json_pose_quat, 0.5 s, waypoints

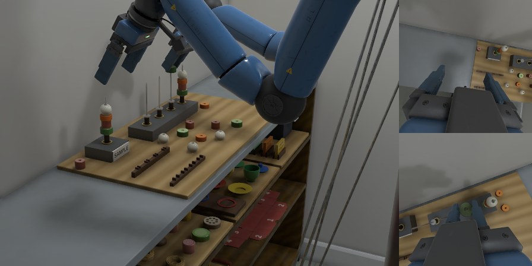R 574 -408 188, 55 -22 -81, -37 -93 0, 31. L 549 118 308, 49 -10 -87, -21 -98 0, 94. Base. Camera 108 1289 651, 20 -91 -36, -97 -22 2
{"right": {"position": [0.574, -0.408, 0.188], "rotation": [0.059, 0.934, -0.180, 0.303], "gripper": 0.031}, "left": {"position": [0.549, 0.118, 0.308], "rotation": [0.025, 0.960, -0.101, 0.258], "gripper": 0.094}, "base": [0.000, 0.000, 0.000]}

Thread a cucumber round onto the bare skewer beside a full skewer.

{"right": {"position": [0.572, -0.408, 0.117], "rotation": [0.058, 0.935, -0.181, 0.300], "gripper": 0.028}}
